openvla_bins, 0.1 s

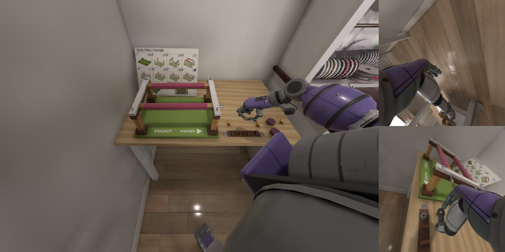R 273 -35 614, -5 62 78, -88 -40 27, 9, tips 18 30 107, 18 63 108, 6 45 64, -10 43 57. L -10 885 352, 92 31 25, 33 -94 -4, 96, tips 15 12 123, 21 -106 124, 4 -106 125, -13 -107 122. Base. Head -40 50. Camera 1324, 0 -65 -76

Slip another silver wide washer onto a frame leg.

115 119 120 127 130 129 0 128 128 128 128 128 128 128 128 128 128 128 128 128 128 128 128 128 128 255 128 128 128 128 128 128 128 128 128 128 128 128 128 128 128 128 128
